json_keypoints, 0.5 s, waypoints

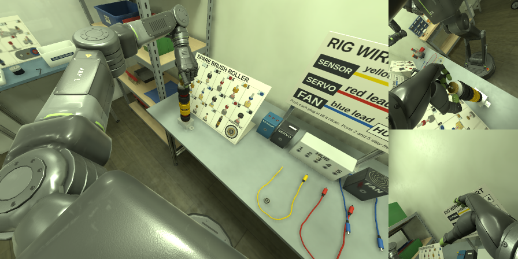R 411 -298 438, 46 89 0, 82 -42 39, 96, tips 15 -12 123, 21 106 124, 4 106 125, -13 107 122, -28 104 102. L 485 354 253, 0 0 -100, 64 77 0, 25, tips 16 -19 106, 17 -75 107, 6 -44 73, -10 -41 63, -22 -39 59. Base. Head 31 52. Camera 57 40 621, 53 32 -79, 52 -85 0
{"right": {"points": [356.3, -404.3, 437.9, 363.8, -273.3, 415.0, 458.7, -322.1, 460.4], "thumb": [15.0, -12.0, 123.1], "index": [21.1, 105.6, 124.2], "middle": [4.0, 106.2, 125.3], "ring": [-12.5, 106.7, 121.6], "little": [-28.1, 104.4, 102.2]}, "left": {"points": [485.3, 354.0, 373.4, 499.6, 371.3, 253.4, 470.5, 336.5, 253.5], "thumb": [16.3, -18.8, 106.2], "index": [16.5, -74.7, 107.3], "middle": [6.5, -43.6, 73.2], "ring": [-9.5, -40.5, 62.7], "little": [-21.7, -39.1, 58.5]}, "base": [0.0, 0.0, 0.000], "head": [0.549, 0.902]}

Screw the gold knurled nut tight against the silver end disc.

{"right": {"points": [355.5, -403.4, 438.5, 363.0, -272.3, 415.4, 457.9, -321.1, 460.9], "thumb": [14.9, -11.9, 123.1]}, "left": {"points": [485.3, 358.1, 373.7, 478.5, 379.5, 253.6, 491.4, 336.0, 253.7], "thumb": [16.2, -18.8, 106.2], "index": [16.6, -74.6, 107.2], "middle": [6.5, -43.9, 74.2], "ring": [-9.5, -40.6, 66.4], "little": [-21.4, -39.3, 59.4]}, "base": [-0.1, 0.1, 0.000], "head": [0.552, 0.901]}
